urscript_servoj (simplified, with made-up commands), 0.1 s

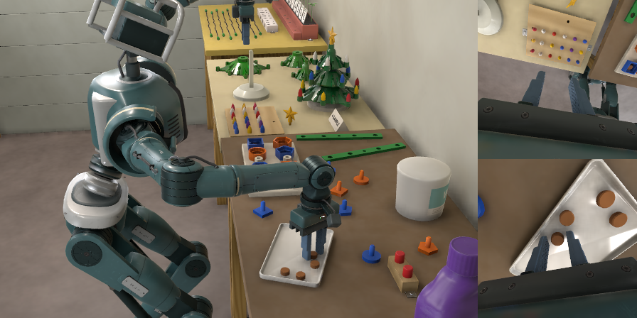R joints 117 72 -122 91 -82 84 -103, 447 -452 21, 0 0 -100, -87 -50 0, 30. L joints -9 125 27 84 124 -107 10, 379 443 283, -1 0 -100, 0 -100 0, 40. Torso joints 260. Base. Camera 181 -1631 862, 7 89 -45, 100 -9 -1
right: servoj([2.0504, 1.2502, -2.1352, 1.5889, -1.4271, 1.4671, -1.8043])
right: rq_move(185)
left: servoj([-0.1600, 2.1847, 0.4666, 1.4648, 2.1702, -1.8606, 0.1800])
left: rq_move(162)
set_torso([0.260])
set_base([0.000, 0.000, 0.0000])

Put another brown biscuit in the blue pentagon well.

right: rq_move(192)
